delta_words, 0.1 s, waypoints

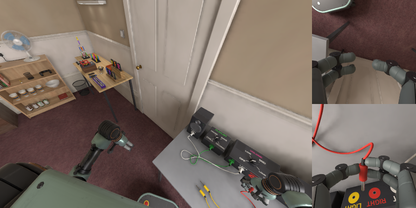R 518 753 76, 1 100 1, -48 0 88, 7, tips 0 -14 128, 12 9 130, -12 11 130. L -190 639 287, 8 99 15, -87 0 50, 27, tips 0 22 130, 12 -22 131, -12 -22 130. Base. Camera 815, 0 70 71, 100 0 0

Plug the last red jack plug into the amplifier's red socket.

R right 18 down 13 away 16 ccw 17 close 7t500519487i500484490m500483490 L right 0 tipaway 0 open 1t500501500i500500500m500500500 B500501500
